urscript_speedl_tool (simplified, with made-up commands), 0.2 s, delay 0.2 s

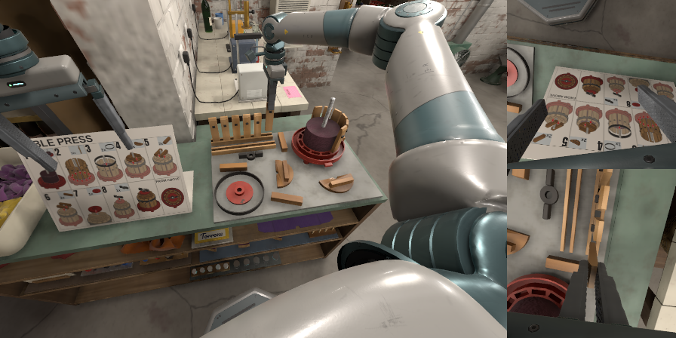R 69 423 691, 0 100 1, -16 -1 99, 11. L -332 276 276, 0 100 0, -90 0 -44, 128. Base. Camera 610, 0 76 64, 100 0 0

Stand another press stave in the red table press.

right: speedl(in_tool([-0.150, -0.135, -0.106, 0.00, 0.00, 0.00]), a=5)
right: rq_move(255)
left: speedl(in_tool([0.000, 0.000, 0.000, 0.00, 0.00, 0.00]), a=5)
left: rq_move(0)
set_base([0.000, 0.000, 0.00])
